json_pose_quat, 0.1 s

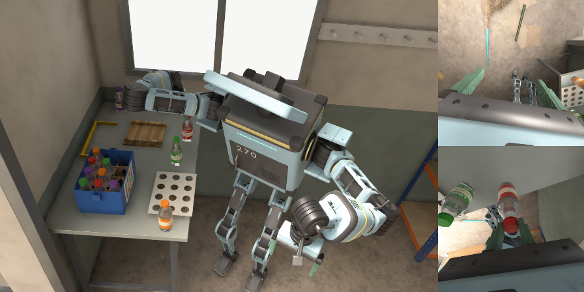R -44 -458 194, -14 34 -93, -92 -40 -1, 30. L 528 307 377, 0 0 -100, 0 -100 0, 110. Base. Camera 1113 356 1255, -66 -35 -66, -52 85 7
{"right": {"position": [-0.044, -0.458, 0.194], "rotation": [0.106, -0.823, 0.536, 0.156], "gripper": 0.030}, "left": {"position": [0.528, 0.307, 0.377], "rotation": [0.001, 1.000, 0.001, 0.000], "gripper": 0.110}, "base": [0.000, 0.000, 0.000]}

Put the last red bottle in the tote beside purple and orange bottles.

{"right": {"position": [-0.044, -0.457, 0.253], "rotation": [0.106, -0.822, 0.537, 0.158], "gripper": 0.022}}
